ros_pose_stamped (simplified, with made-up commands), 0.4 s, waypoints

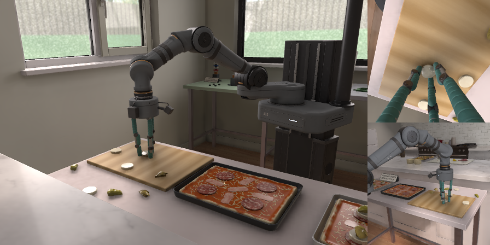R 649 -146 28, -1 0 -100, 6 100 0, 39. Base. Camera 1102 749 421, -54 -79 -28, -82 57 -2
pose: {position: {x: 0.6495, y: -0.1461, z: 0.0283}, orientation: {x: -0.031, y: -1.000, z: 0.000, w: 0.004}}
gripper: {position: 0.0390}
base: {forward: 0.0000, left: 0.0000, turn_left: 0.000}

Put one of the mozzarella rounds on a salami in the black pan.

pose: {position: {x: 0.6488, y: -0.1439, z: 0.0453}, orientation: {x: -0.031, y: -1.000, z: 0.000, w: 0.004}}
gripper: {position: 0.0388}
base: {forward: 0.0000, left: 0.0001, turn_left: 0.000}
